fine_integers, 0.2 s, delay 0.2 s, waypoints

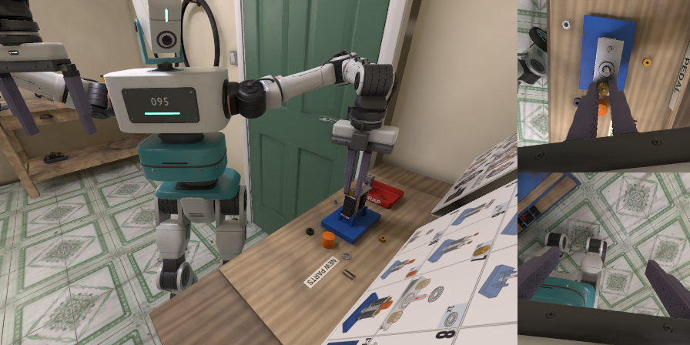R 304 -165 1158, 0 0 -100, 0 -100 0, 128. L 266 512 983, 0 0 -100, 51 86 0, 16. Camera 784 307 1309, -88 -6 -48, -5 100 -2
30424,-16542,115761,-31380,32,44,12800,26563,51210,98301,8380,30266,-7,1564

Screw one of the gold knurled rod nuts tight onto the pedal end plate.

30424,-16539,115771,-31381,31,47,12800,26585,51146,98242,15345,27404,-11,48
